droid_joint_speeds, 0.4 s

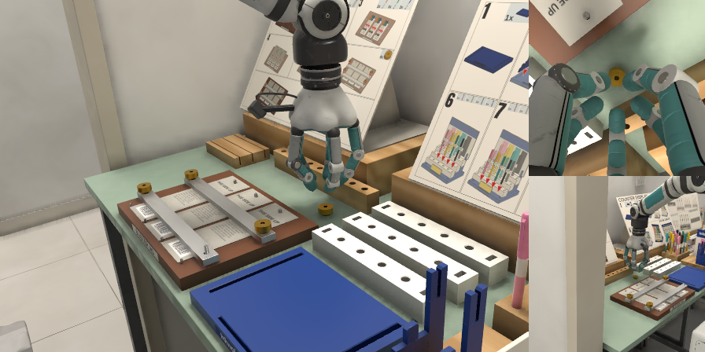R joints 20 42 80 0 59 -22, 648 -216 65, -1 1 -100, 100 2 -1, 30, tips 0 -23 147, 22 -7 146, 14 19 146, -13 18 146, -21 -7 146. Torso joints 571. Base. Camera 205 -822 392, 45 81 -39, 85 -52 -9

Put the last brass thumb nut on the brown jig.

[0.00, 0.03, -0.02, 0.00, -0.02, 0.00, 0.81, 0.000, 0.000, 0.000, 0.000, 0.000, 0.000, 0.000, 0.000, 0.000, 0.000, 0.000, 0.000, 0.000, 0.000, 0.000, 0.000, 0.000, 0.000, 0.000]
